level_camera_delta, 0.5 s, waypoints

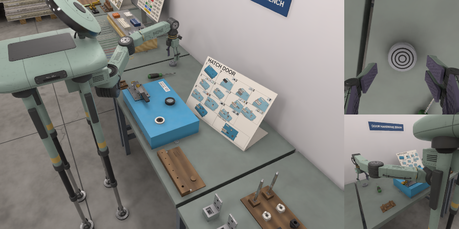R 1 971 1719, 0 100 0, 67 0 -75, 77. Base. Camera 1042, 0 67 74, 100 0 0

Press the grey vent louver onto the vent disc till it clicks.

R501507501500500499500 B500500500
